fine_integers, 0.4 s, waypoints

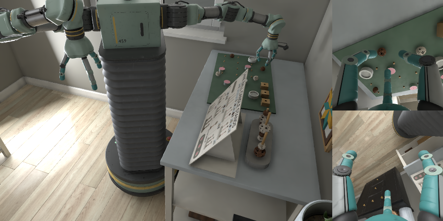R 423 -157 372, 0 0 -100, 0 100 0, 142, tips 0 -82 147, 71 41 147, -71 41 147. L -107 799 90, 0 -1 -100, 98 -19 1, 57, tips 0 37 146, 32 -18 146, -32 -18 146. Base. Camera 1217 69 857, -76 6 -65, 9 100 0
42345,-15712,37191,5,-31402,1,14210,0,-8182,14668,7072,4082,14673,-7071,4080,14674,-10711,79922,8963,24160,19956,-13,5727,0,3681,14632,3176,-1803,14640,-3171,-1823,14627,0,0,0

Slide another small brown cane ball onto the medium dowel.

42362,-15731,37114,6,-31390,0,14210,0,-8180,14669,7068,4079,14675,-7068,4079,14675,-12821,80802,6419,24308,19880,-42,5702,0,3612,14626,3195,-1806,14634,-3178,-1830,14621,1,-1,1
